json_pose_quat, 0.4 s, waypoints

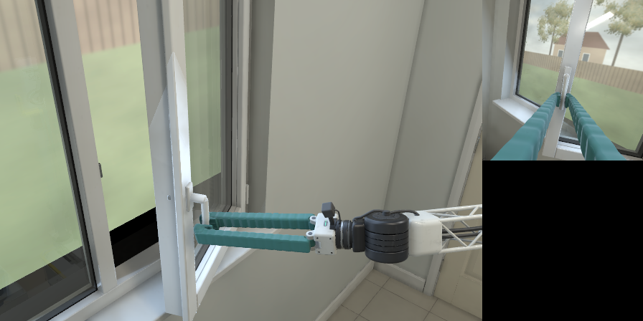R 647 431 1385, 90 40 -17, 42 -90 10, 15. Camera 22 1042 2035, 57 -67 -47, -76 -65 1
{"arm": {"position": [0.647, 0.431, 1.385], "rotation": [0.102, -0.739, -0.197, -0.636], "gripper": 0.015}}

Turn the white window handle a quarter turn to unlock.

{"arm": {"position": [0.665, 0.390, 1.400], "rotation": [-0.095, -0.674, -0.342, -0.648], "gripper": 0.000}}
